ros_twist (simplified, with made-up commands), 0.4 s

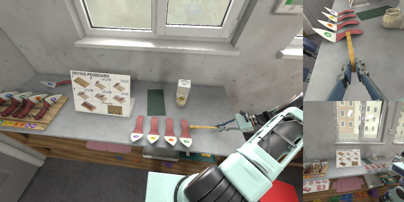R 437 -237 43, 3 78 -63, 100 3 8, 13. Base. Head 6 49. Camera -2 143 763, 66 7 -75, 10 -99 0

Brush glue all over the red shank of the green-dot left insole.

twist: {linear: {x: 0.001, y: 0.034, z: 0.005}, angular: {x: 0.00, y: 0.00, z: 0.00}}
gripper: {position: 0.009}
cmd_vel: {linear: {x: 0.000, y: 0.000}, angular: {z: 0.000}}
head: {pan: 0.00, tilt: 0.00}
